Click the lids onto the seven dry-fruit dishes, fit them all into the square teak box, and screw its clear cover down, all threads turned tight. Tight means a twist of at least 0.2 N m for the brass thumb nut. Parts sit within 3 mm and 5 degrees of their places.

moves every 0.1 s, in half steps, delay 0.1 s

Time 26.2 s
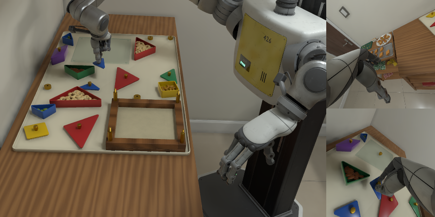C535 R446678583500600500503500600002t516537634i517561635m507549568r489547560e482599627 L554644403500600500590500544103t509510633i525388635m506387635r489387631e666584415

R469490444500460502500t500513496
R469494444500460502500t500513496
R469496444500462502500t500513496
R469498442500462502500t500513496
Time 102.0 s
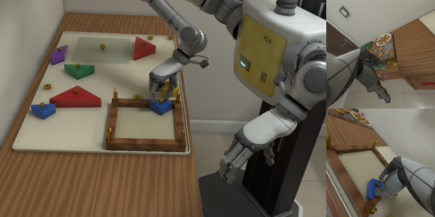C535 R508684528494600499411494454017t515527634i516574635m507547577r489544570e478588587 L554644403500600500590500544103t509510633i525388635m506387635r489387631e666584415

R504458511500512500500t500501500m499500503
R503464521500522498500t500501500
R506474527498530498500t500504499i500496499m500500501r500500499
R505484529498534498500t500500501i500500501r500501500e509482485
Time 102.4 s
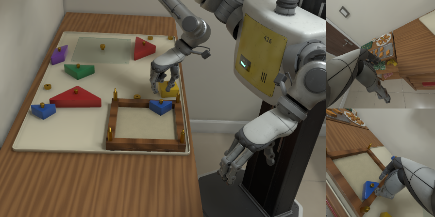C535 R508675530494600500407494463016t515528634i516575635m507547580r489543571e481581589 L554644403500600500590500544103t509510633i525388635m506387635r489387631e666584415

R505490529498536498500t500499500e514476476
R507492532500536500500t500504499i500497499e510482477
R509496534500536500500t500501500i500498500e503496480
R507498534500536498500t500504500i500495499r500499500e500504488
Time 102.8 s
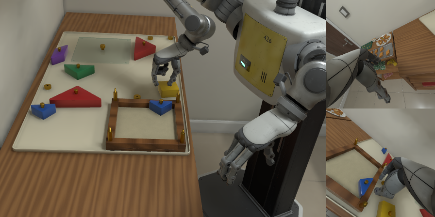C535 R510672536495600499401495489015t515529634i516574636m507547580r489544571e483577586 L554644403500600500590500544103t509510633i525388635m506387635r489387631e666584415

R507500534498536498500t500507499i501491499m500500498r500500497e497508491
R507500532498536498500t500499500i499500500m500500501r500499500
R507498532500536498500i499503501r500500501
R507498532500536498500i499505501
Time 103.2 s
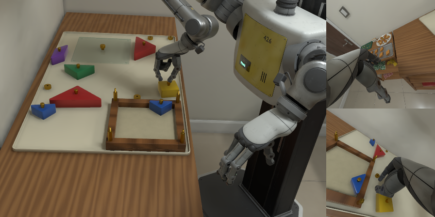C535 R511672543496600499401497517005t516535633i517567635m507547579r489544570e483578584 L554644403500600500590500544103t509510633i525388635m506387635r489387631e666584415

R507500532500536498500
R505500531500536498500
R505500531500536498500
R507500534500538500500
